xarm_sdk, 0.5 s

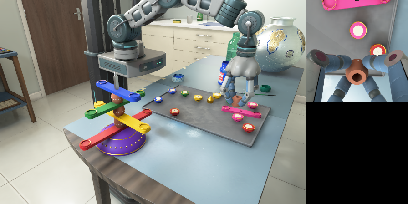R 669 -33 126, 1 0 -100, 81 -59 1, 34, tips 0 -26 157, 26 0 157, 0 27 157, -27 0 157. Base. Camera 913 -748 458, -61 66 -45, 73 68 -1
arm.set_servo_cartesian([669.5, -33.4, 125.7, 179.5, -0.4, 53.8])
arm.set_gripper_position(178)
arm.move_thumb(0.0, -25.9, 156.7)
arm.move_index(25.8, 0.0, 157.3)
arm.move_middle(0.0, 26.6, 157.2)
arm.move_ring(-26.7, 0.0, 157.0)
base.move(0.0, 0.0, 0.0)

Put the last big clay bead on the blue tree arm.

arm.set_servo_cartesian([591.4, -136.5, 191.7, 180.0, 0.0, 55.3])
arm.set_gripper_position(98)
arm.move_thumb(0.0, -18.7, 153.7)
arm.move_index(13.6, 0.0, 152.0)
arm.move_middle(0.0, 14.4, 151.9)
arm.move_ring(-14.8, 0.0, 152.0)
